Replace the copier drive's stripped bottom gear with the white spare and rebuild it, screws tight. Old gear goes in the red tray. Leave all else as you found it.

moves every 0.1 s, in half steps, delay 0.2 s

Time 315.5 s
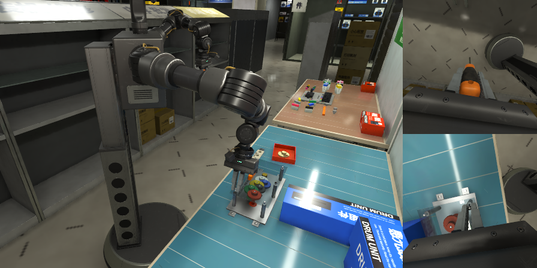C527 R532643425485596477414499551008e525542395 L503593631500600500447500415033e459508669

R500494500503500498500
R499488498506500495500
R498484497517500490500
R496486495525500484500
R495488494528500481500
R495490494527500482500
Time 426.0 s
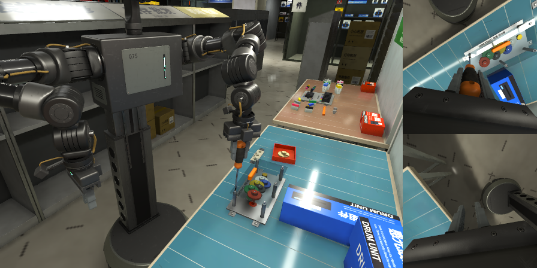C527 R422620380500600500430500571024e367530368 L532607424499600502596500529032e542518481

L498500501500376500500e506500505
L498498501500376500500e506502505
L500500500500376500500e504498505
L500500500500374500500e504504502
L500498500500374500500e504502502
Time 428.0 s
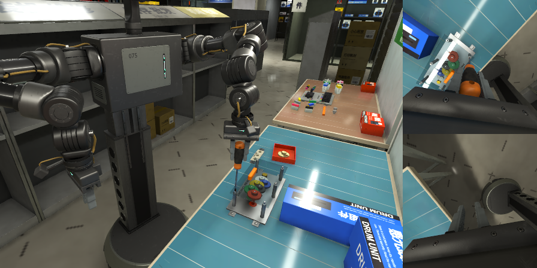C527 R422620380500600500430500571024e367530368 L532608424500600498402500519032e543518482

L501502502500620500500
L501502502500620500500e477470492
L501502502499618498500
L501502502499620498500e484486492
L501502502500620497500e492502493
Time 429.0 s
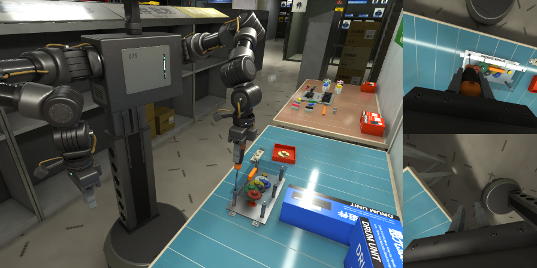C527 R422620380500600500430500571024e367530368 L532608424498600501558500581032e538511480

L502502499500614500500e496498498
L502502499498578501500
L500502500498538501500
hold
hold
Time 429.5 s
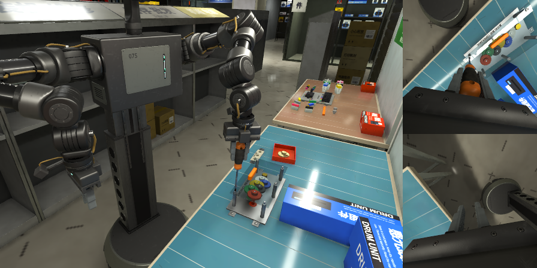C527 R422620380500600500430500571024e367530368 L532608424500600503600500506032e537510479

hold
L499502498500492500500
L499502498500484500500
L500496500500484500500
L500488500
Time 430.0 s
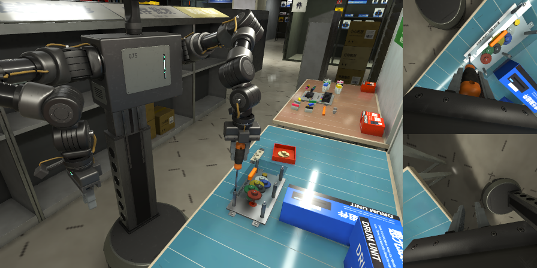C527 R422620380500600500430500571024e367530368 L532608424500600503600500504032e537510479

L500478500
L500470500
L500458500
L500448500
L500450500
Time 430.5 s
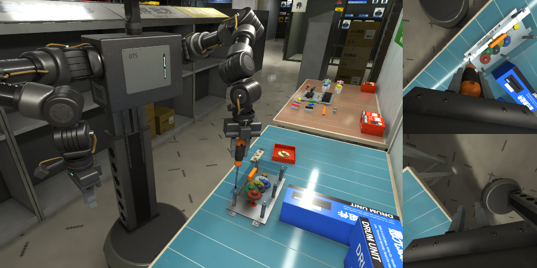C527 R422620380500600500430500571024e367530368 L532604424500600502600500509032e537508480

L500464500
L501482502
hold
hold
L500500500
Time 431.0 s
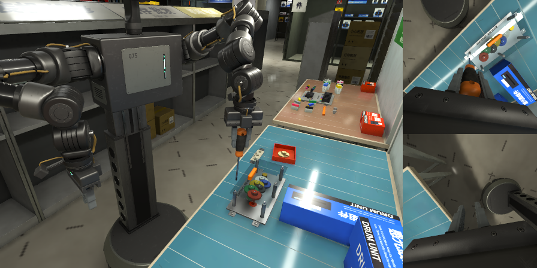C527 R422620380500600500430500571024e367530368 L532596424500600502600500510032e535502482

hold
B503500504
B510500516
B520501534
R509500498 L507502500 B530501551
R513502498 L513506500 B538502562
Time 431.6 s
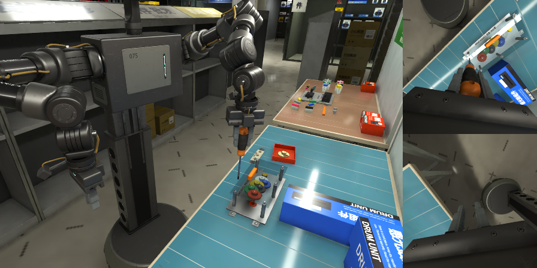C527 R426620379501600500428500570024e370530367 L535595426500600502599500512032e537502482

R512500499 L511504502498498501500 B542503569
B541503569
B538502563
B532502551
B523501538
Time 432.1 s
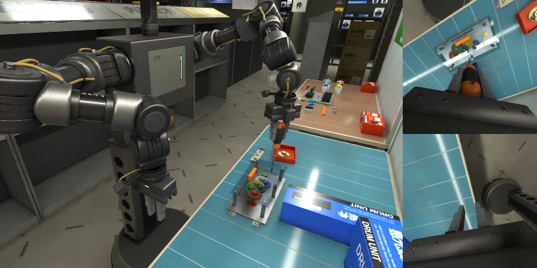C527 R475620370500600501414500551024e419530347 L570596441499600502594501535032e557502497

R493500500 B512501520
L493496498
L490494497502502499500
hold
hold
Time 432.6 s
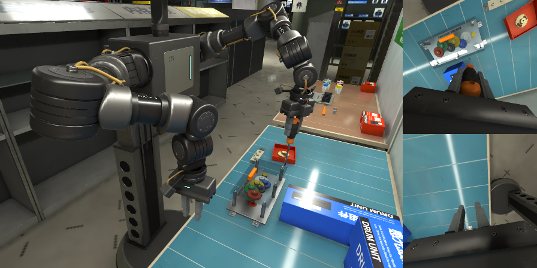C527 R494620370500600500410499544024e446530341 L582596449499600502590501543032e566502505

R504500499
hold
hold
hold
hold
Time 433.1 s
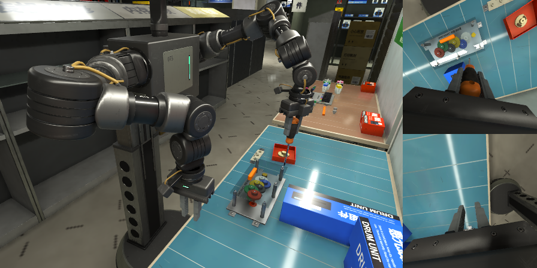C527 R493620370500600500410500543024e445530341 L582596449499600502590500543032e565502504

hold
L497502500497504500500 B500500500
L490502500493508498500
L477504502488516497500
R500498503500500500531 L464506502480524497500
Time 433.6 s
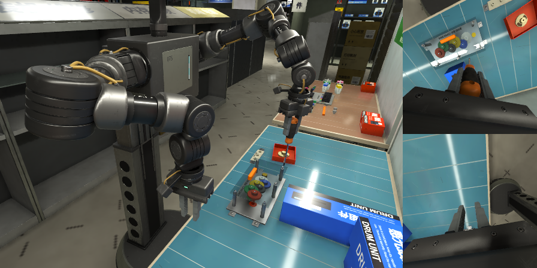C527 R493620370500600500410500544024e445530341 L581596449499600502591500542032e565502505

R508496514503500498500 L457508500475528496500
R518492531509500496500 L454508499474532495500
R536486558517500492500 L453508500474532495500
R551480582524500489500 L450508500472534496500
R563474598529500486500 L450508500472532496500
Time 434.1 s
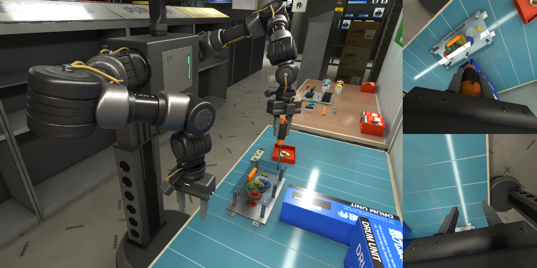C527 R495619374502600504410500544055e446530341 L572598449502599483598502521032e571501515

R569472606532500483500e536498508 L448510501472532499500
R570470610532500483500 L447508500473532500500
R570470610534500485500 L447508500472534503500
R570470610534500485500 L448508501474534505500
R572470609535500484500 L447508502473534508500
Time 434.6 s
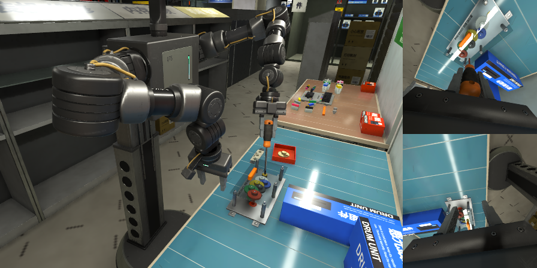C527 R511613398514595528410500544055e454529342 L560600449496592461600501493032e577505527

R572468609534500482500e546522511 L447508502473532508500e522544543
R570468607534500482500e548522514 L447508502473532508500e519546538
R568468604532500483500 L451514502476528505500
R561472594529500486500 L460520503481524504500
R547476572524502489500 L474522502485516504500
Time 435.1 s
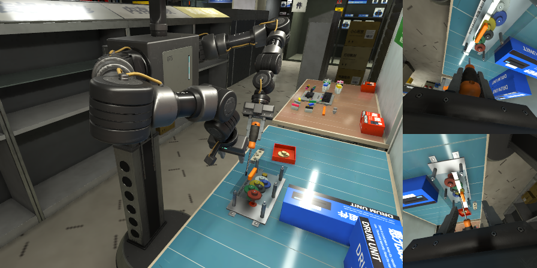C527 R528606424525581553410500543055e466534345 L547602449478581445594502465032e582515537

R532484549517502492500 L486522501
R515492524
R506498508503500498500 L497504500500502500500
hold
R499500498 L500500500
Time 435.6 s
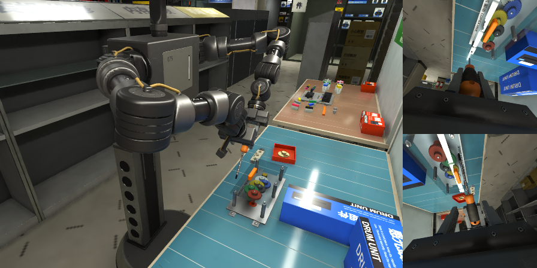C527 R536602438530571563410499544055e474539348 L542607449472576441590500457032e585524541

hold
hold
hold
L500500503
hold
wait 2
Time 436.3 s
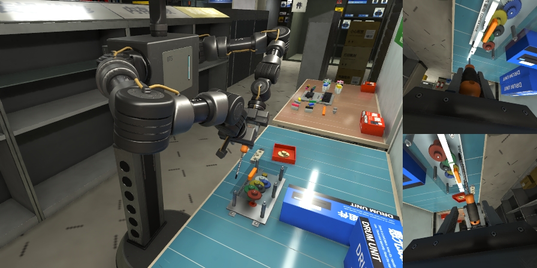C527 R536602438531571564410500544055e474540348 L542607449471576441590500456032e585524541

R503506508
R506516515
R514532529
R519542538
R520544543
R516538538
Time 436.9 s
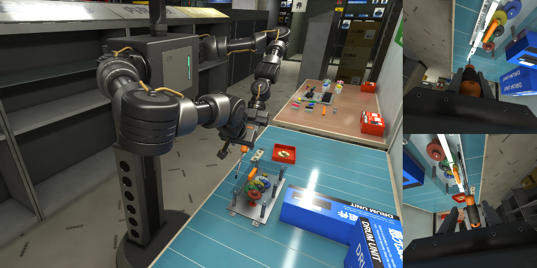C527 R538604440531571564410500544055e477542349 L542607449471576441590500456032e585525541

R511526524
R504514512
hold
hold
hold
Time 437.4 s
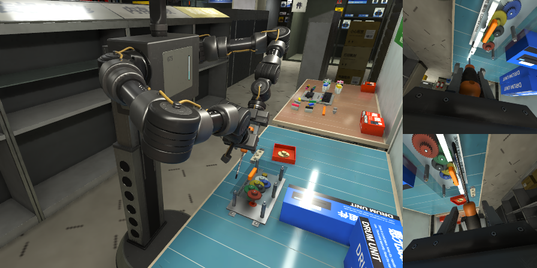C527 R541612447531571564410500544055e485548354 L542607450471576441590500456032e585525541

R500500500502500499460
R500500500502500499460
R500500500500500500460
R500498500500500500463e504490502
hold
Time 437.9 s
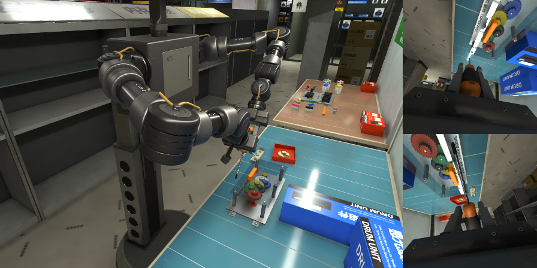C527 R541613448531570564410500544037e484549354 L542607450471576441590500456032e585525541

hold
hold
hold
L499500498500500500526
hold
hold
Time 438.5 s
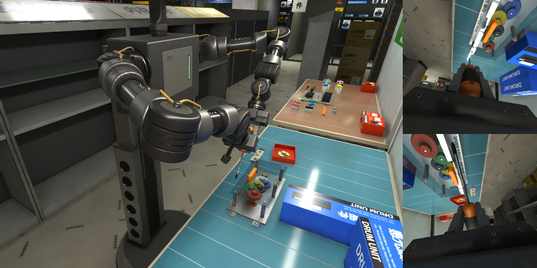C527 R541613448531570564410500544026e485548354 L542607449471576441590500456032e585524541

hold
hold
hold
L502494506
L506482515
L516460531
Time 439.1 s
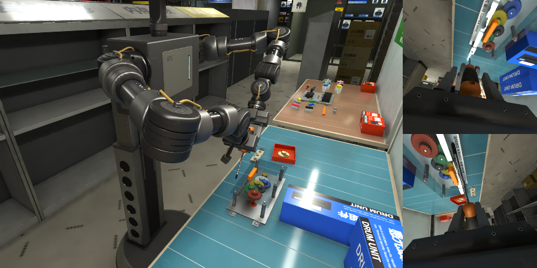C527 R541613448531570564410500544026e485548354 L542607449471576441590500456058e585524541

L523438550
L532430569
L538434584e484454609
R498500494497502500500 L544450595498500501500e478468621
R496500478496504501500 L550466603e473484628
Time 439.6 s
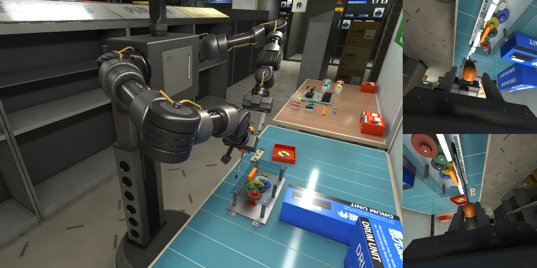C527 R541613448531570564410500544026e485548354 L547597458472576441590500456058e584517553

R494502449492508506500 L549476606498500501500e468498631
R490504417487514510500 L550480603e464504622
R486506391482518513500 L542484589498500501500e463506600
R480508377481520514500 L531488564
R481508372481520514500 L518494537
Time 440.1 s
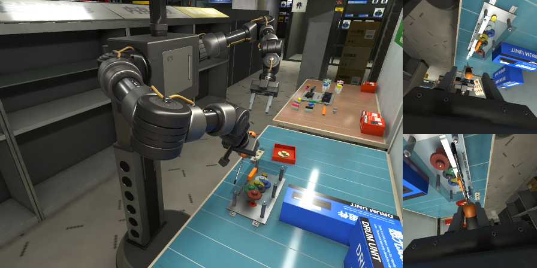C527 R540613436532575557413499550026e480545351 L559587485471574440590500457058e577513584

R483508370481520514500 L508498514
R483510370479520516500
R481508372479522516500e460466487
R480506373479522516500
R480506373479522516500
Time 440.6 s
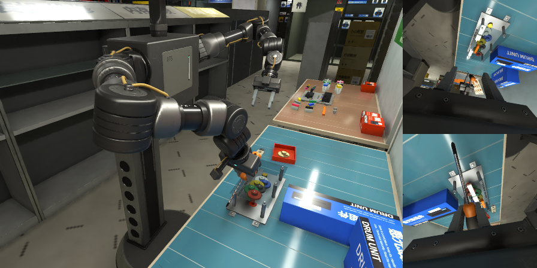C527 R535615405530587539423498564026e467538345 L562586491471574440590500457058e573514594

R480508373480520517500
R481506374484520519500
R480506370486520521500
R480506373486522521500
R478506374483522520500e508482504
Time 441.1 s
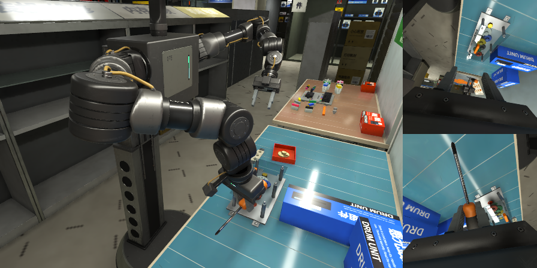C527 R530617375522595521436498577026e459532343 L562586491471574440590500457058e573514593

R478506374483520520500e518482507
R479506378486520521500
R480510380486520521500
R483528398486516518500
R487552422490512513500
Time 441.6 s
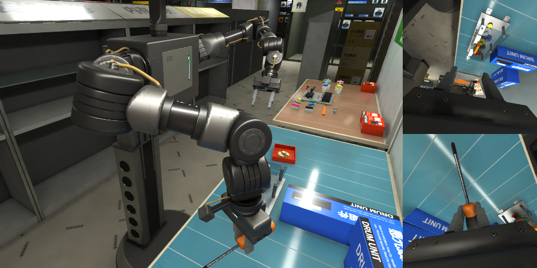C527 R525619344508599507451498587026e461529344 L562586491471574440590500457058e573514593

R494580455493508508500
R497604480
R499618496
R501620502
R501610502
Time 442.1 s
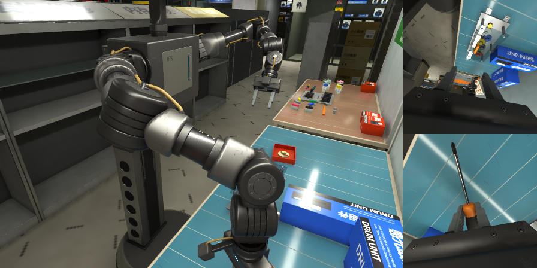C527 R522635330499600500458499591026e470537346 L563586491471574440590500457058e573514594

R501594502
R500572503
R500550503
R501530502
R500516500
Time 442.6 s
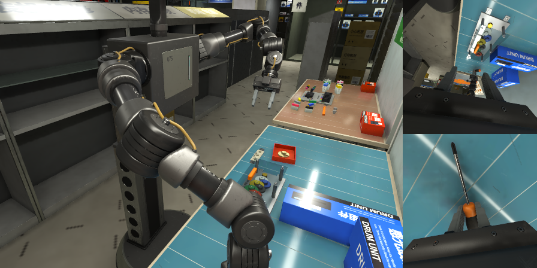C527 R523659330500600500458500591026e476553350 L563586491471574440590500457058e573514593

R501508502500500500530
hold
hold
hold
hold
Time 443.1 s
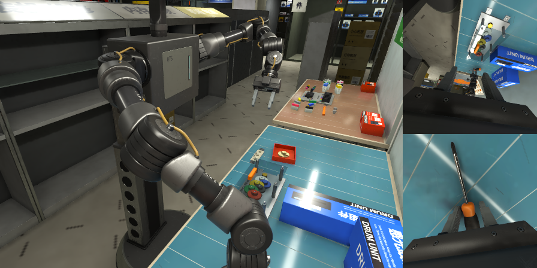C527 R523662330500600500458500591050e477556351 L563586491471574440590500457058e573514593

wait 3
R500492500
R500482500
R500464500
R498446501
R500422500
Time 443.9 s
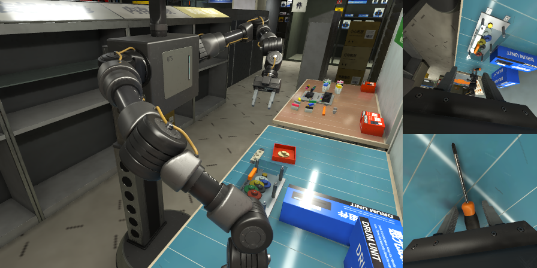C527 R523661330500600500458500591056e476555351 L563586491471574440590500457058e573514593

R499406498
R500402500
R498410501e483438488
R501432502
R500454500
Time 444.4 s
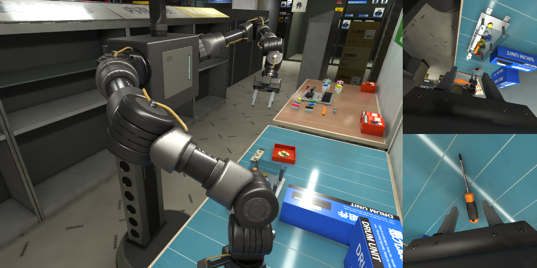C527 R523642330500600500458500591056e471543347 L563586491471574440590500457058e573514593

R500480500
R500492500
hold
hold
hold
